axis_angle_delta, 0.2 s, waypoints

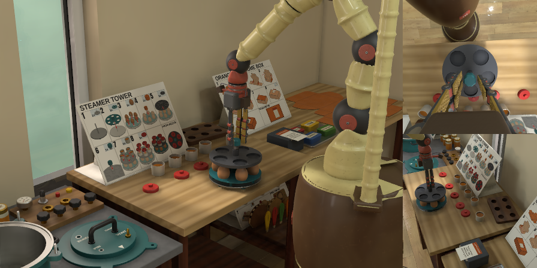R 422 -106 156, 0 0 -100, 49 87 0, 40. Base. Camera 75 1824 928, 22 -91 -36, -97 -24 0

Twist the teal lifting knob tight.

position: -0.1 0.0 0.0; rotation: 0.12 -0.33 0.94 0.1; gripper: 2.5
base: 0.0 0.0 0.1
